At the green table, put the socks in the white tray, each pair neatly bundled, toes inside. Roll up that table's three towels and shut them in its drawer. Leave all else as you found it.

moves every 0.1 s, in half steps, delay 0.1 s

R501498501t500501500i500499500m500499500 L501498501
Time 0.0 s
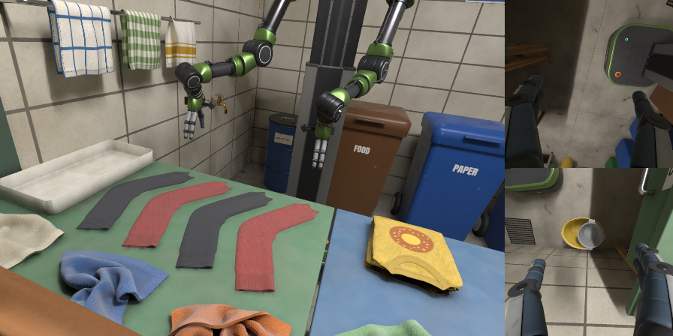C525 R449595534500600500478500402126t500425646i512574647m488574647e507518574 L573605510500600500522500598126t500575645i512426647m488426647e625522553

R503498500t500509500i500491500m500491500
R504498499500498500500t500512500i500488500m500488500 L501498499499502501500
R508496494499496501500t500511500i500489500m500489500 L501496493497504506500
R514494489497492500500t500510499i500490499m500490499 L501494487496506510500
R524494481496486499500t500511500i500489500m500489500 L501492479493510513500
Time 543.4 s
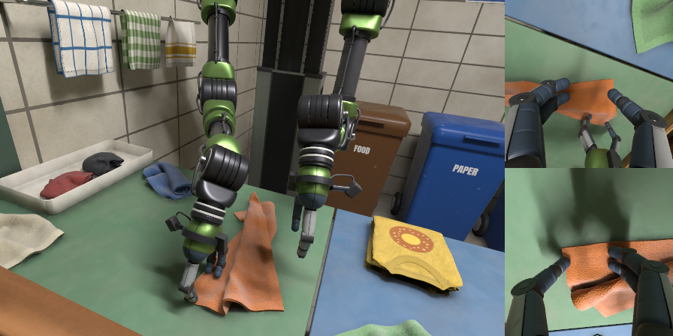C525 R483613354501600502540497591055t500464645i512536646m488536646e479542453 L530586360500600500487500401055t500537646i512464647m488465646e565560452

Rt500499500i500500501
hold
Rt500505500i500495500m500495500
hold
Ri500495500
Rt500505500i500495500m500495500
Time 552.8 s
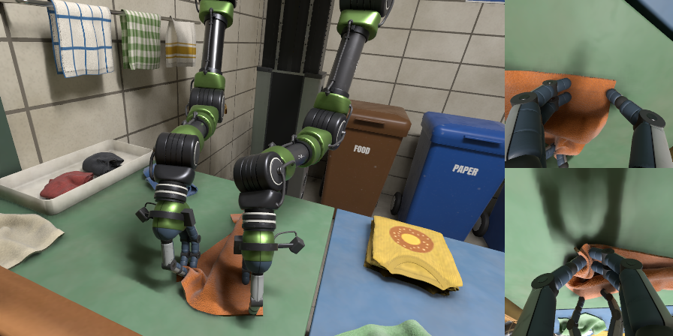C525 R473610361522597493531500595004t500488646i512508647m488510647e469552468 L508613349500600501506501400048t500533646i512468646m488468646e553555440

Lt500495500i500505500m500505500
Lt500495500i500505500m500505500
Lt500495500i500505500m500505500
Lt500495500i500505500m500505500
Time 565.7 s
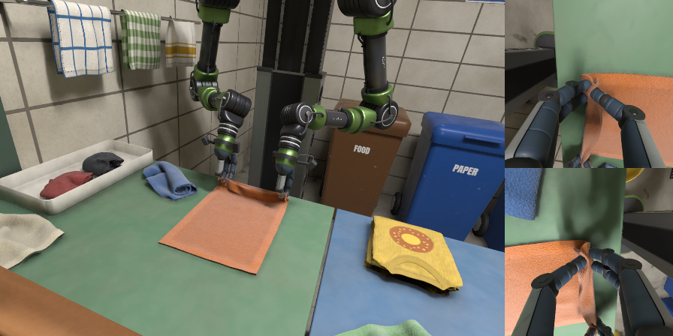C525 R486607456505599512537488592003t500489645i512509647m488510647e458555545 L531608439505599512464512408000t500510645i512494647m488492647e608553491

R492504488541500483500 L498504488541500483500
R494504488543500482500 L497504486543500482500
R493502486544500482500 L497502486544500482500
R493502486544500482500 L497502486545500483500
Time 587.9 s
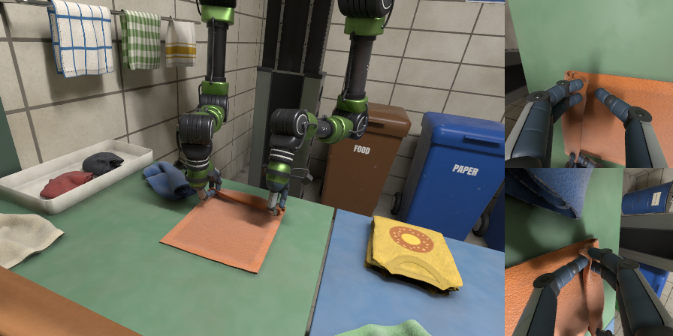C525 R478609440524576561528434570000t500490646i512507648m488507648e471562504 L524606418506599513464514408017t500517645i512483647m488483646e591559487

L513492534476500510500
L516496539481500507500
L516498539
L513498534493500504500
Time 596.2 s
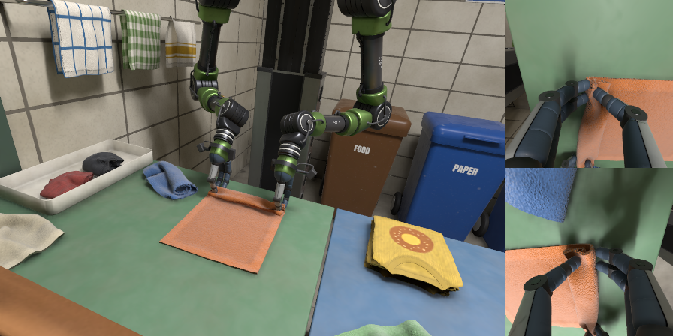C525 R481611448497600491537509592018t500481645i512517647m488516647e455554548 L529611428499600498463498407003t500514646i512494648m488493648e607553493

R499496498505500497500t500505500i500495500m500494500
R501496497507500496500t500505500i500495500m500494500
R499498498509500495500t500505500i500495500m500494500
R499498498509500495500t500505500i500494500m500493500
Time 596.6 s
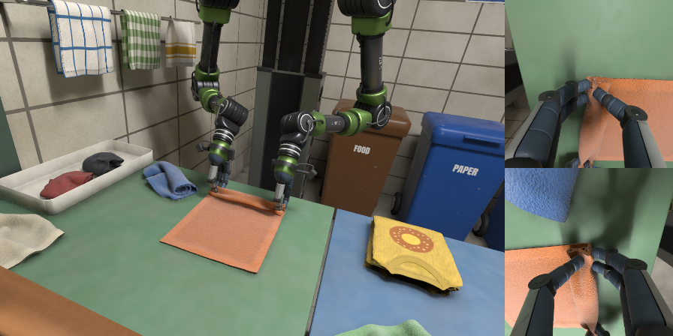C525 R481611447498600495537506593008t500486646i512512647m488510647e457555546 L529611428499600498463498407003t500514646i512494648m488493648e607553493

Rt500506499i500494499m500493499
R500500500t500507499i500493499m500492499
Rt500502499i500493499
Ri500493499m500496498
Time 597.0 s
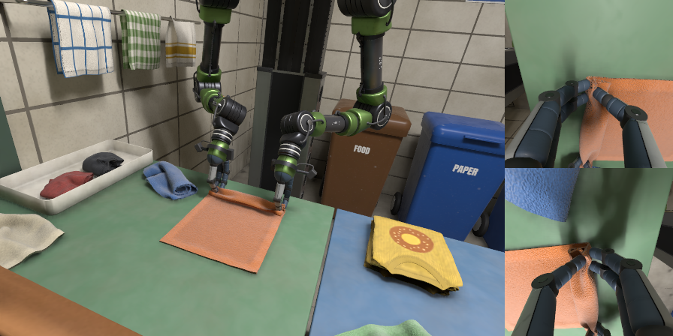C525 R481611447500600498537502593003t500487647i512508648m488506649e459555546 L529611428499600498463498407003t500514646i512494648m488493648e607553493

Ri500492499
Rt500508497i500495498m500493497
Rt500513496i500493496m500490496
Rt500516494i500491495m500487495
Ri500490495
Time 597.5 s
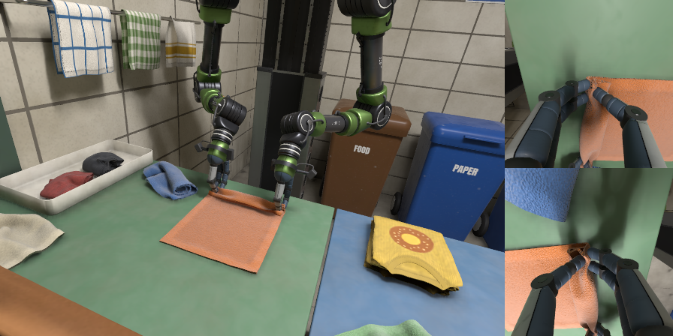C525 R481611447500600498537502593001t500487646i512506648m488505648e459555546 L529611428499600498463498407003t500514646i512494648m488493648e607553493

L501500502502500499500
R501498502503500501500
R501496502506500499500 L501496502505500497500
R501492502510500497500m500488494 L501494502509500495500
R500490500515500494500 L501490502514500493500
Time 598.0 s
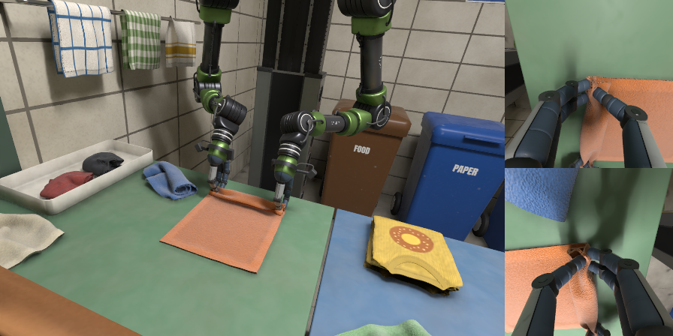C525 R481610447500600501537499593001t500487646i512506648m488505648e459556545 L529611428500600500463500407003t500514646i512494648m488493648e606554493

R500486500520500492500 L501486502520500492500
R498482501526500489500 L501482502526500489500
R498480501529500487500 L500480500530500489500
R500480500534500487500 L501482497534500487500
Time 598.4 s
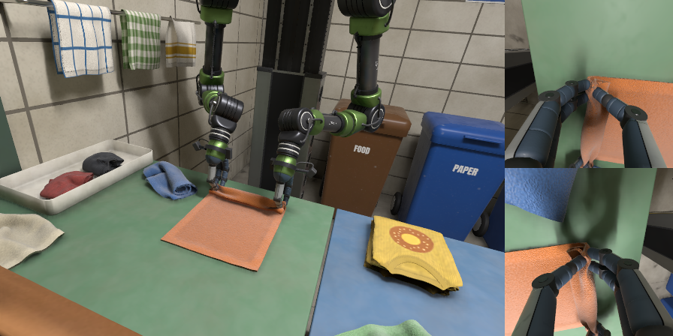C525 R481608448506599513537486592001t500488646i512506648m488505648e464558540 L529608429505599513464514408003t500514646i512493648m488493648e600556492

R499482498537500485500 L501482497537500485500
R498482496539500484500 L500482496539500484500
R497482495539500484500 L497482495539500484500
R497484495539500484500 L497484495539500484500
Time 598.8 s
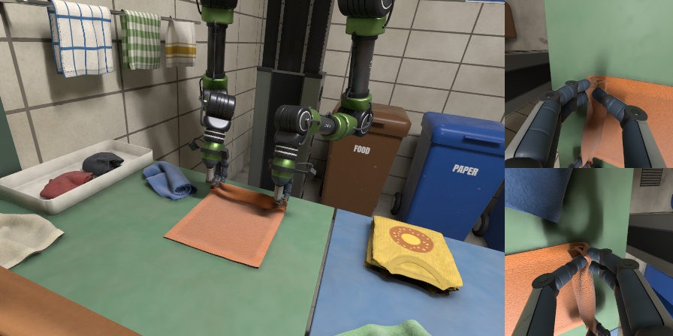C525 R481605448514593533535464586000t500488646i512506648m488505648e469561529 L529605429513593533466536413003t500513646i512493648m488493648e588560485

R497488495539500484500 L497488495539500484500
R497494495539500484500 L499492494539500484500
R497498495541500483500 L499498494541500483500
R497500495543500482500 L499502494544500484500
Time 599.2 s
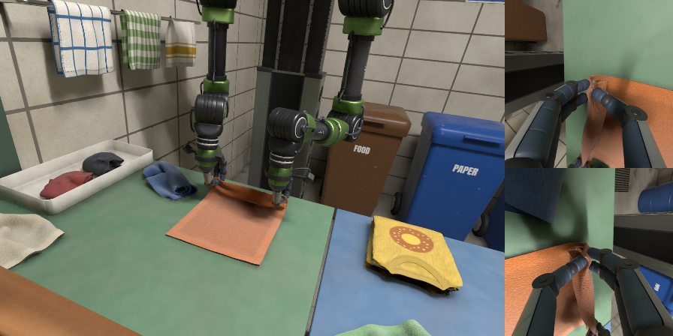C525 R480603447522582553531443576000t500489646i512506648m488505648e471562516 L529604428521582553470557423003t500513645i512493648m488492648e578562476

R496504493544500482500 L497504495545500483500
R496506493544500484500 L496506493543500482500
R496508493539500484500 L496506493539500484500
R497506490530498489500 L496506488529500487500
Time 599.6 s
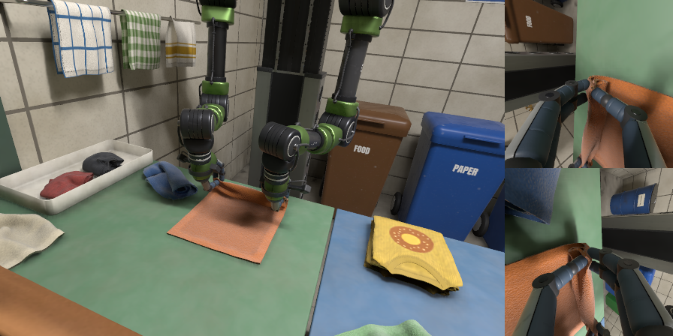C525 R480604446529564571524423560000t500489646i512506648m488506648e471562503 L529605427528565571476576440003t500512645i512493648m488492648e570562466

R495506487522500491500 L495506487522500491500
R492506480513500495500 L492506480515500494500
R488504472507500496500 L488506472
R487504466 L487504466
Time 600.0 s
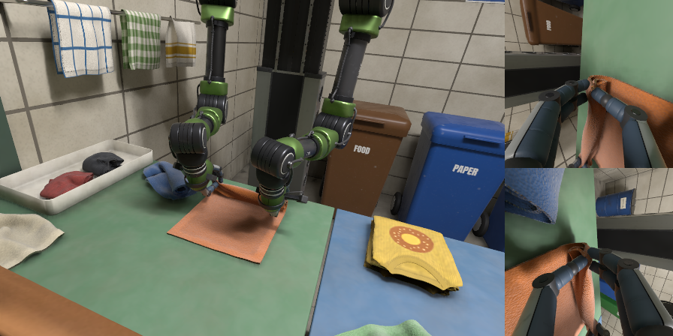C525 R479605443531556577521417552000t500489646i512506648m488506648e470561496 L527605424531555578480583449002t500512645i512493648m488492648e565561460

R487504466498500501500 L487504466498500501500
R488504468495500503500 L488502468494500501500
R488504472489500506500 L490504472487500505500
R490506476480500508500 L490508476478500509500
